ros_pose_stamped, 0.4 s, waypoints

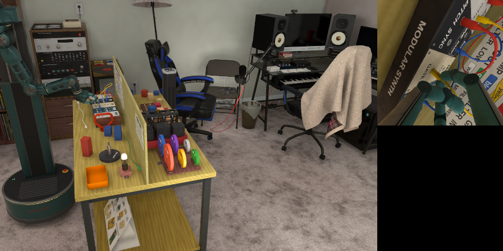R 104 507 906, -13 82 -55, -3 55 83, 17, tips 0 29 104, 9 5 149, -10 6 149. Base. Camera 2300 407 1792, -84 31 -45, 33 94 3
pose: {position: {x: 0.1037, y: 0.5068, z: 0.9064}, orientation: {x: 0.045, y: -0.880, z: -0.470, w: 0.048}}
gripper: {position: 0.0170}
thumb: {thumb_x: 0.0000, thumb_y: 0.0292, thumb_z: 0.1036}
index: {index_x: 0.0088, index_y: 0.0051, index_z: 0.1487}
middle: {middle_x: -0.0096, middle_y: 0.0055, middle_z: 0.1485}
base: {forward: 0.0000, left: 0.0000, turn_left: 0.000}

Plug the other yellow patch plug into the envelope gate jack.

pose: {position: {x: 0.1032, y: 0.5022, z: 0.9062}, orientation: {x: 0.044, y: -0.889, z: -0.453, w: 0.051}}
gripper: {position: 0.0021}
thumb: {thumb_x: 0.0000, thumb_y: 0.0291, thumb_z: 0.1036}
index: {index_x: -0.0038, index_y: -0.0027, index_z: 0.1408}
middle: {middle_x: 0.0036, middle_y: -0.0026, middle_z: 0.1407}
base: {forward: 0.0002, left: 0.0000, turn_left: 0.001}
